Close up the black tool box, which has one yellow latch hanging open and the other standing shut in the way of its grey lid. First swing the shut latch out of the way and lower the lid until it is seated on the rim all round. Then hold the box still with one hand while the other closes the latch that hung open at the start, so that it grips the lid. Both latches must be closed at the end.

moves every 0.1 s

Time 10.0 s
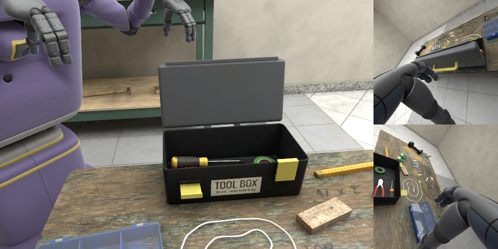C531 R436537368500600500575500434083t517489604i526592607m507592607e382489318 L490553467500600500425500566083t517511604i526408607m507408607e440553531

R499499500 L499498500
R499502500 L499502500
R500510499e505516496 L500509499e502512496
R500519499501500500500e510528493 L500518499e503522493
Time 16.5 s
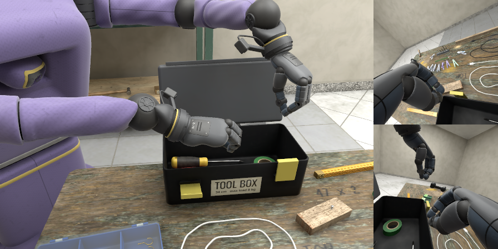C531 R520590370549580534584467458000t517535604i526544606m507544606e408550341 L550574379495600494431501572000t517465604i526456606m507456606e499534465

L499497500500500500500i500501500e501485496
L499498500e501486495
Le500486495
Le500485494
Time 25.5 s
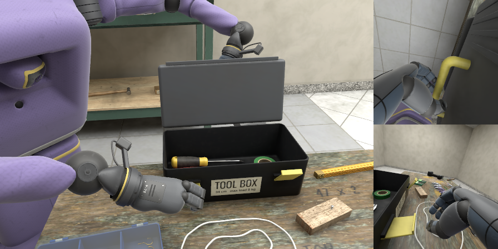C531 R496605344540584538589476461013t517526605i526555606m507555606e388558315 L517587434443521421501404474026t516481606i526439607m507439607e485529509

L494500492t500496500i500505500m500505500
L495498494t500495500i500505500m500505500
L496498496t500495500i500505500m500505500
L497498496t500496500i500505500m500501500
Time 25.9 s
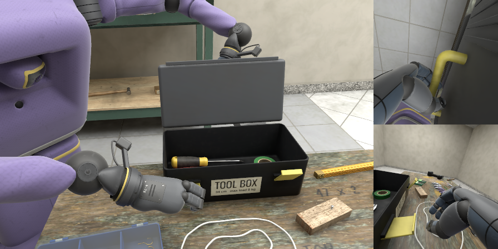C531 R496605345540584538589476461013t517526605i526555606m507555606e388558315 L516587432443521421501404474017t517477606i526444607m507444607e485529509

L497497497t500495500i500506500m500499500
L498496498t500495500i500506500
L499493496502500500500t500495500
L499490492505500501500t500495500
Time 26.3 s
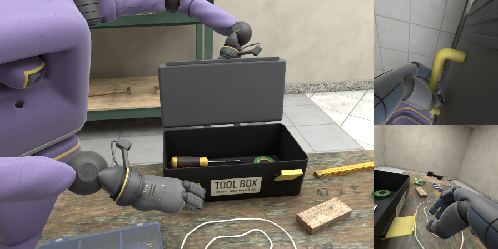C531 R496605345540584538589476461013t517526605i526555606m507555606e388558315 L516585430443523421501404472010t517471606i526445607m507445607e485529508

L500487487508500501500t500495500i500507499
L500485484510500501500t500495500
L500485481511501501500t500495500
L500487480511501502500t500497499i500504499m500503499
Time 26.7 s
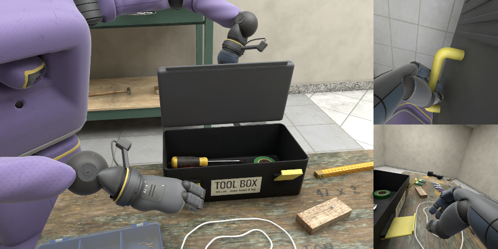C531 R496605344540584538589476461013t517526605i526555606m507555606e388558315 L516581423442534426502410457004t517465606i526446607m507446607e489526502

L501490479510500502500t501494497i500507497m500504498
L501492478510500501500t501492496i500509496m500505498
L501493477511500501500
L501495478511500501500m500504499
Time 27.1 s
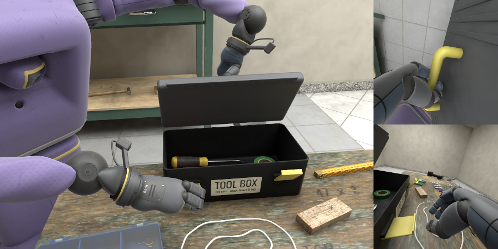C531 R496605344540584538589476461013t517526605i526555606m507555606e388558315 L517579413442545433503418442000t518461604i526448606m507448606e494521490

L501497477510500501500
L501499477510499502500
L501501477510499502500
L500503477510500501500t498494498
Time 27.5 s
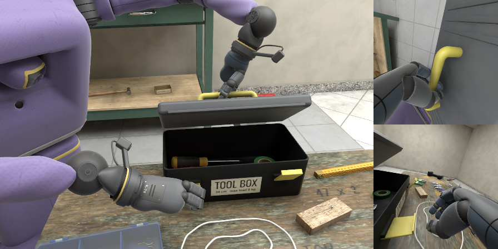C531 R497605344540584538589476461013t517526605i526555606m507555606e388558315 L517580404441555441504429430000t519463604i526448606m507448606e498519474

L500505478510500501500
L501507478510500502500
L501510481509500502500
L500511484508500501500
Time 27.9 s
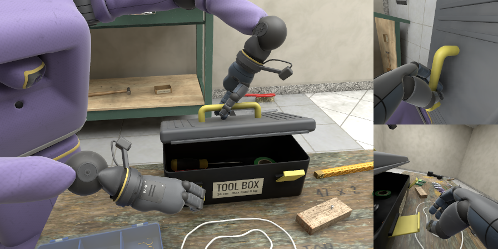C531 R496605344540584538589476461013t517526605i526555606m507555606e388558315 L518583396441562449505440420000t519464605i526449606m507449606e498520457

L500510487507500501500
L499509490506500501500t496492497m500501500
L498506493504500500500
L498503496503499500500
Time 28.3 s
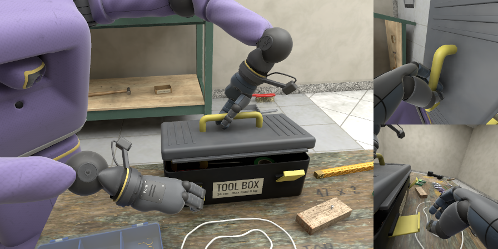C531 R497605344540584538589476461013t517526605i526555606m507555606e388558315 L518588391440567456504448415000t519465605i526450605m507450605e497524446

L498502498
L498501499501500500500
L497500500
L497500500
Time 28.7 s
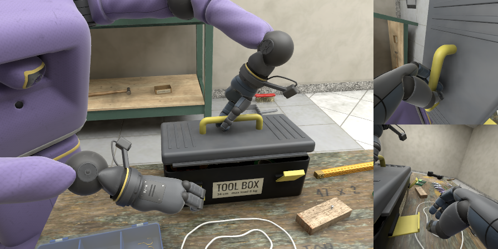C531 R496605344540583538589476461013t517526605i526555606m507555606e388558315 L518588390440568458505450413000t519465605i526450605m507450605e496525444

L498500500500499500500
L498500500501499500500t495492497
L498500500
L498500500500500500500
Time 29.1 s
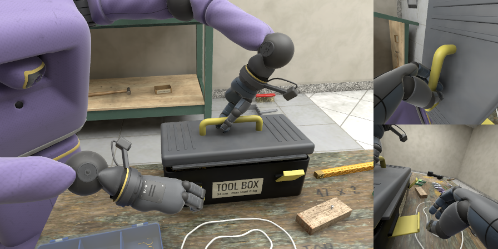C531 R496605344540583538589476461013t517526605i526555606m507555606e388558315 L518589389441569458505451413000t518464605i526450605m507450605e496526442

L498500500500500500500
L498500500501500500500
L498500501
L498502502
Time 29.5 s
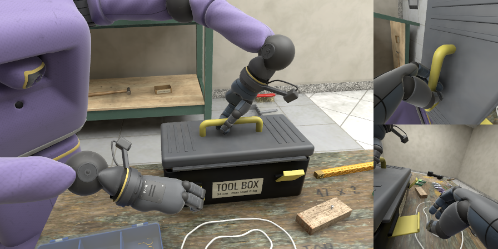C531 R496605344540583538589476461013t517526605i526555606m507555606e388558315 L518590389440569459505452412000t517464605i526450605m507450605e496526441

L497507503
L497511504
L498508504m500498502
hold
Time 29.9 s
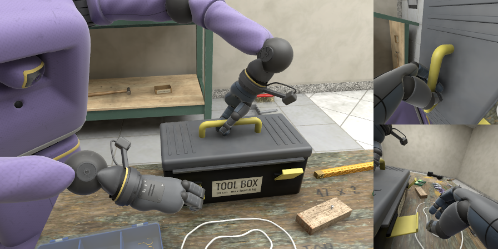C531 R496605344540583538589475461013t517526605i526555606m507555606e388558315 L518591389440569459505452412000t516466605i526453604m507453604e496527441

L498507503t502491497i500502500m500499501
hold
R500500501t500505500i500495500m500495500 L498507503t502487495i500504499m500500501
R503509500499498500500 L498508503t503475488i500511495m500503499
R505518499499496500500i500495500m500495500 L498510503t505465479i500517490m500507497
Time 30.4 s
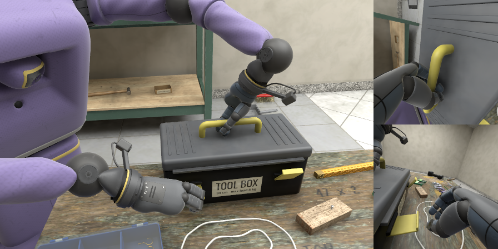C531 R497606344540583538589475461010t517528606i526553606m507553606e389558316 L518592389441569459505452412000t517466605i526455603m507455603e496528441

R504520499t500504500i500495500m500495500 L498511503t505466479i500516490
R501517501t500504500i500495500m500495500 L498510504t505467479
R499512507t500504500i500495500m500495500 L498510505
R498505510t500504500
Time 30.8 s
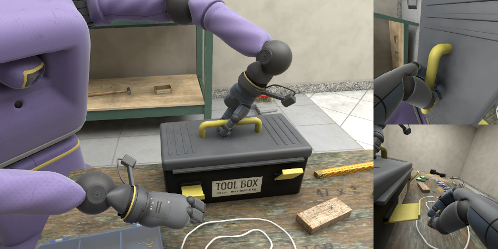C531 R498615345538584539590475464000t517533606i526546606m507546606e391561320 L518593389441569459504452412000t517463604i526459601m507459601e496528440

R497499512t500504499i500497499 L498510505
R497495514t501516493i500489494m500494497
R498488511500499500500t504529485i500481488m500489494
R498483507t503523489i500484491m500491496
